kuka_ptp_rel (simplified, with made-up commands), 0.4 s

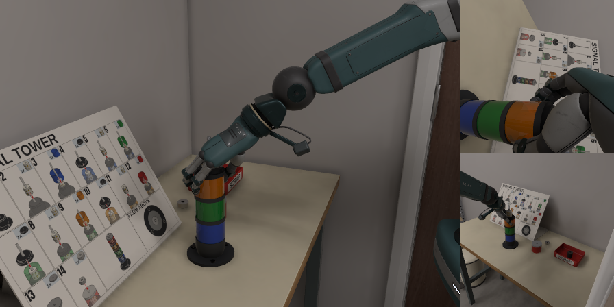R joints -6 6 112 14 -47, 614 48 161, 37 -40 -84, 74 67 0, 51, tips 15 12 124, 24 78 125, 6 78 126. Torso joints 480. Camera 483 840 506, 11 -93 -34, -99 -11 0

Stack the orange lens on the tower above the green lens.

PTP_REL {A1 0.01, A2 0.03, A3 0.02, A4 -0.05, A5 -0.01}
GRIP(71.2)
SET_thumb({thumb_x -0.8, thumb_y -24.3, thumb_z 1.2})
SET_index({index_x 0.8, index_y 18.8, index_z 0.7})
SET_middle({middle_x 0.0, middle_y 20.9, middle_z 1.5})
